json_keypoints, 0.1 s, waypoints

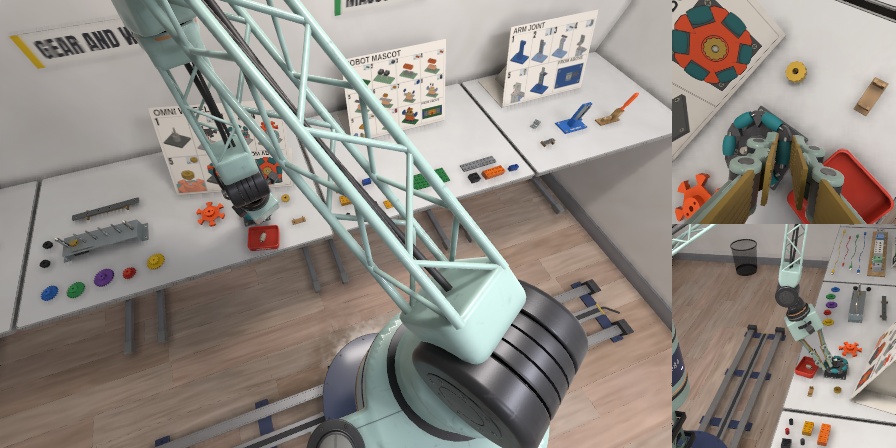R 638 245 66, 40 0 -92, -83 -41 -37, 16. Camera 43 189 919, 47 -16 -87, -32 -95 0
{"arm": {"points": [590.0, 244.9, 176.2, 653.3, 252.9, 73.0, 623.1, 237.9, 59.7]}}

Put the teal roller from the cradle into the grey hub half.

{"arm": {"points": [589.1, 245.3, 174.5, 652.2, 250.9, 71.4, 625.5, 237.4, 59.3]}}
